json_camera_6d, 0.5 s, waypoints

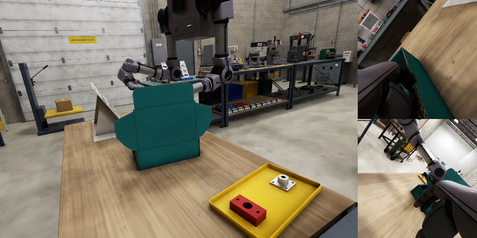R -208 -89 1117, 16 99 0, 70 -11 -70, 65, tips 15 7 125, 24 87 126, 5 87 126, -14 87 121, -37 88 109. L -69 113 840, 13 98 13, 94 -16 31, 61, tips 15 -9 124, 24 -84 125, 5 -85 126, -14 -85 122, -36 -85 110. Base. Camera 378, -7 -95 -30
{"right": {"position": [-0.208, -0.089, 1.117], "rotation": [0.694, -0.116, 0.711, 0.702, -0.114, -0.703], "gripper": 0.065, "thumb": [0.015, 0.007, 0.125], "index": [0.024, 0.087, 0.126], "middle": [0.005, 0.087, 0.126], "ring": [-0.014, 0.087, 0.121], "little": [-0.037, 0.088, 0.109]}, "left": {"position": [-0.069, 0.113, 0.840], "rotation": [-0.325, -0.087, 0.942, 0.937, -0.163, 0.309], "gripper": 0.061, "thumb": [0.015, -0.009, 0.124], "index": [0.024, -0.084, 0.125], "middle": [0.005, -0.085, 0.126], "ring": [-0.014, -0.085, 0.122], "little": [-0.036, -0.085, 0.110]}, "base": [0.000, 0.000, 0.000]}

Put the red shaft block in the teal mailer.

{"right": {"position": [-0.208, -0.089, 1.117], "rotation": [0.694, -0.116, 0.711, 0.702, -0.114, -0.703], "gripper": 0.065, "thumb": [0.015, 0.007, 0.125], "index": [0.024, 0.086, 0.126], "middle": [0.005, 0.087, 0.126], "ring": [-0.014, 0.087, 0.121], "little": [-0.037, 0.089, 0.109]}, "left": {"position": [-0.070, 0.036, 0.817], "rotation": [-0.325, -0.087, 0.942, 0.937, -0.163, 0.309], "gripper": 0.061, "thumb": [0.015, -0.009, 0.124], "index": [0.024, -0.085, 0.125], "middle": [0.005, -0.085, 0.126], "ring": [-0.014, -0.085, 0.122], "little": [-0.036, -0.084, 0.110]}, "base": [0.000, 0.000, 0.000]}
